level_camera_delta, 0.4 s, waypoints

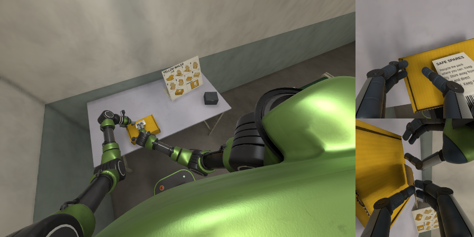R -280 815 402, -41 38 83, -17 -93 34, 0, tips 0 -7 142, 12 6 145, -12 7 145. L -389 849 427, -10 96 25, 99 7 14, 28, tips 0 23 146, 12 -22 147, -12 -22 146. Base. Camera 971, 0 87 50, 100 0 0

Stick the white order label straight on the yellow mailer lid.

R503530493484501493500t500506497i500493497m500494498 L500500500500500500499t500499500i500500500m500500500 B500500500
